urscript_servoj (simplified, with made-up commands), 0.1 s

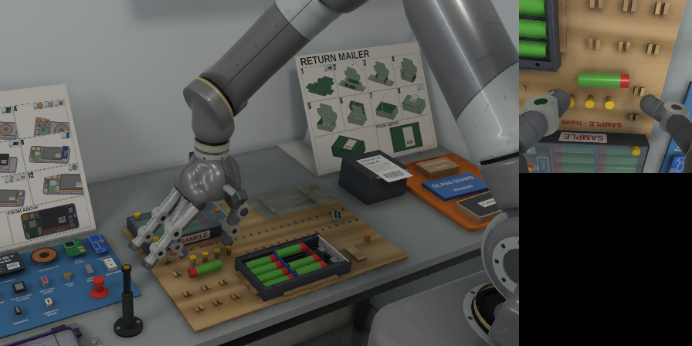R joints -8 37 13 104 -22 46 -80, 573 180 79, 0 3 -100, -7 100 3, 70, tips 0 -48 176, 30 124 157, 0 46 178, -30 122 160. Torso joints 756. Camera -261 594 720, 75 -47 -47, -49 -87 7
servoj([-0.1398, 0.6392, 0.2311, 1.8205, -0.3787, 0.8039, -1.3926])
rq_move(138)
set_thumb([0.000, -0.048, 0.176])
set_index([0.030, 0.124, 0.157])
set_middle([0.000, 0.046, 0.178])
set_ring([-0.030, 0.122, 0.160])
set_torso([0.756])

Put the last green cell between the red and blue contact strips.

servoj([-0.1441, 0.6592, 0.2268, 1.8256, -0.3768, 0.7745, -1.3758])
set_thumb([0.000, -0.047, 0.176])
set_ring([-0.030, 0.126, 0.156])
